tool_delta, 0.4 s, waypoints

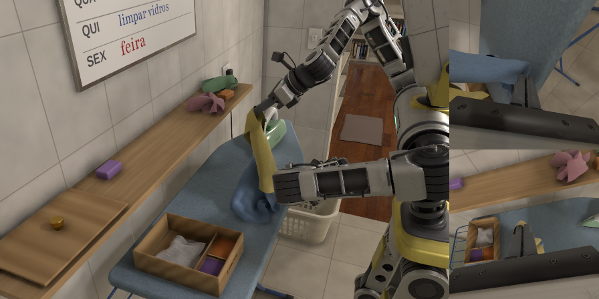R 87 425 961, -69 67 27, 36 0 93, 2. L 179 744 953, -74 65 16, 63 76 -14, 2. Base. Camera 1653, -1 50 87, 100 2 0

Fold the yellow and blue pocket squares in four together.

R498484462491497509499 L522485506494498497502
